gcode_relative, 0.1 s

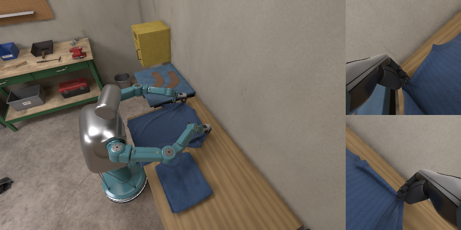R 785 -206 838, 27 0 -96, 96 0 27, 0, tips 15 41 125, 22 48 125, 5 46 125. L 786 196 838, 26 0 -96, -96 0 -26, 0, tips 12 -40 124, 21 -46 124, 5 -49 126. Base. Camera 232 -809 1924, 26 61 -75, 91 -41 -2

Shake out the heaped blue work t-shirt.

T1 G91 G1 X4.1 Y-0.1 Z-2.9 A0.0 B-0.8 C0.0 S0.0
T2 G91 G1 X4.6 Y0.1 Z-3.0 A0.0 B-1.0 C0.0 S0.0
